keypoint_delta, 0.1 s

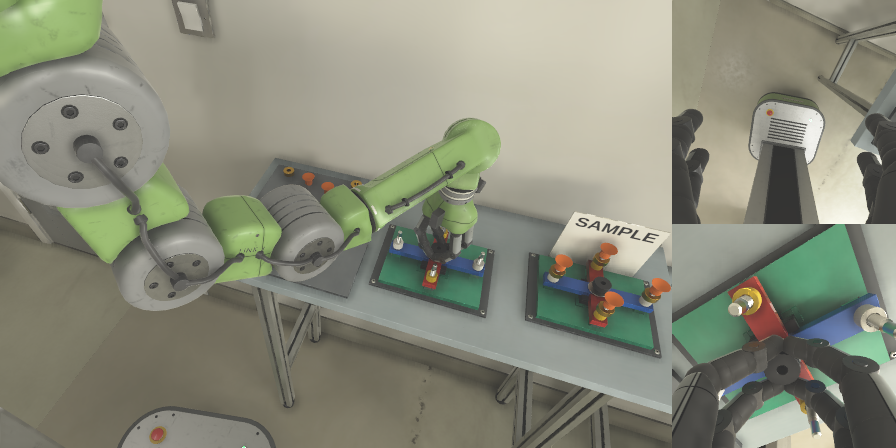R 204 658 531, -1 100 -1, 69 0 -72, 0, tips 20 -7 144, 18 6 144, -18 6 144, -18 -7 144. L -431 552 646, 0 100 0, 100 0 2, 126, tips 18 74 147, 18 -74 147, -18 -74 147, -18 74 147. Base. Camera 721, 0 74 67, 100 0 0

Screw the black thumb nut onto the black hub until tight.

R500498500507500506490500496t499514493i500479489m500478488r500521489 L499500500501500500501500500
